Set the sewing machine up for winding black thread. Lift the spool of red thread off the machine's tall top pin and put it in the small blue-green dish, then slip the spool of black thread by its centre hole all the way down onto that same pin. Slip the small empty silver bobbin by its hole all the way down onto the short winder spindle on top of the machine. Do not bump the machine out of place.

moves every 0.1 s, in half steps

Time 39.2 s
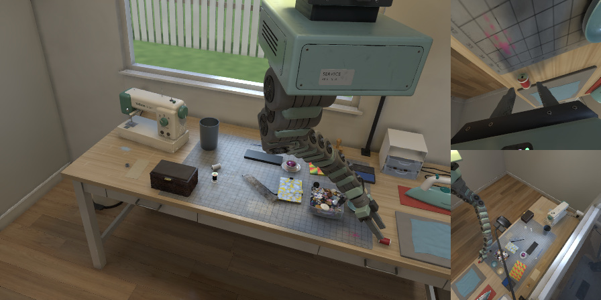C534 R674758495563572470543500590053e591665502

R505518493493484491500
R503526497
R501534498
R502536501
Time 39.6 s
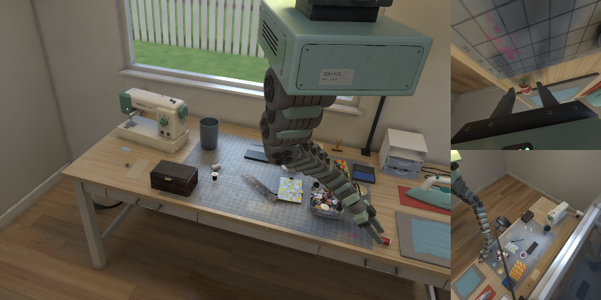C534 R674763495566569472539501592053e590674495

R498534499
R500520500
hold
hold
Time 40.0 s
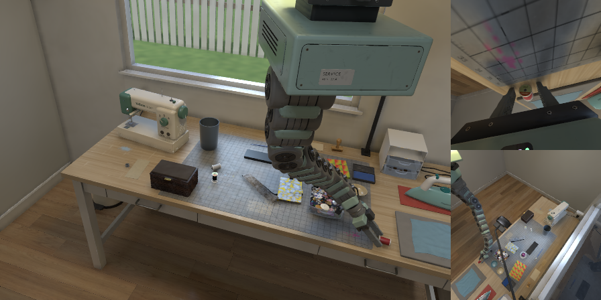C534 R674767495566570472539500592053e592680490

hold
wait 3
R500500500500500500460
R500500500500500500460
R500500500500500500460
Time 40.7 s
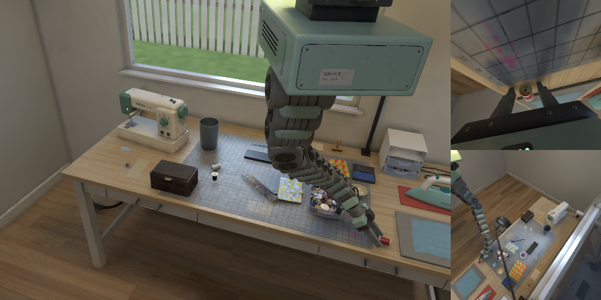C534 R674767495566570472539500592051e592680490

R500500500500500500460
R500500500500500500460
R500500500500500500467
hold
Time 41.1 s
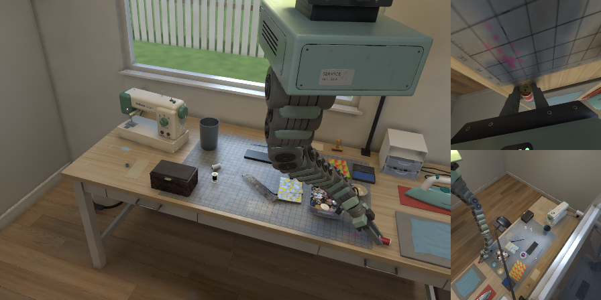C534 R674767495566570472539500592030e592680490

hold
R499492497
R500476496501500498500e497498471
R501464503502502501500e510494456
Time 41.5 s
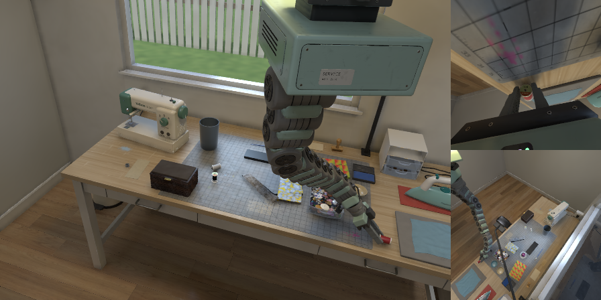C534 R674765494566570472539500592029e591679487

R499468513504506506500e519486471
R494478524510510513500e523476497
R491484531516516520500e528464521
R490486533519520523500
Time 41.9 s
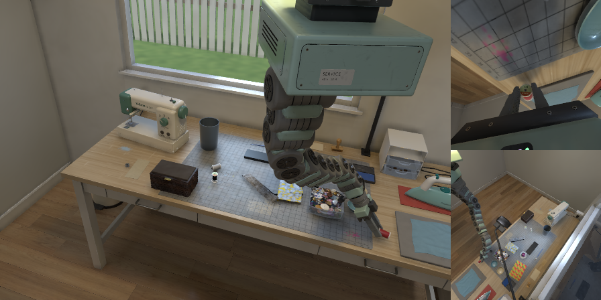C534 R673759499556578473547497588029e596675484

R493484538520522524500
R488486538520522526500
R488486538520522526500
R488484543520522526500
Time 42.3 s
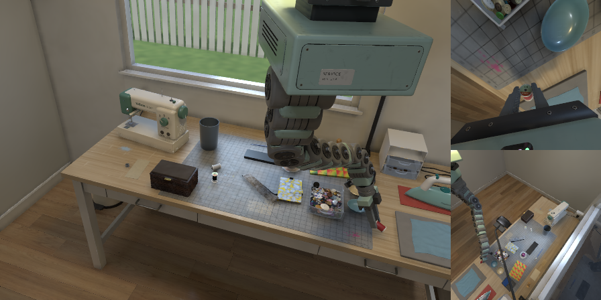C534 R671756508537590478561494579029e603665493

R488486538520522526500
R489484541520520526500
R490484535520522526500
R491484537520522526500
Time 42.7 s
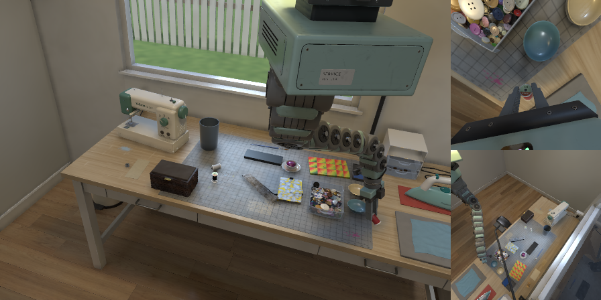C534 R668753516517598488574495567029e613654500

R490488533520522526500
R490492528520520524500
R490492528524520521500
R491494531527522518500
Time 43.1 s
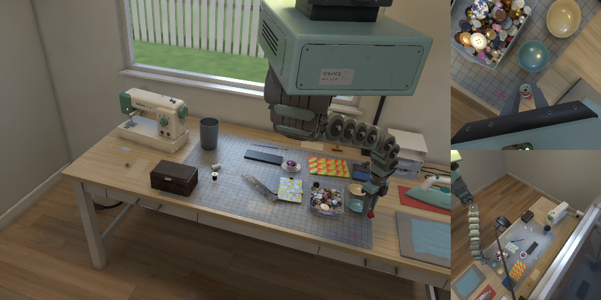C534 R666751522502600500583498556029e624647500

R497494529529522512500
R496496531530522511500
R493498532530520511500
R494496534530520511500
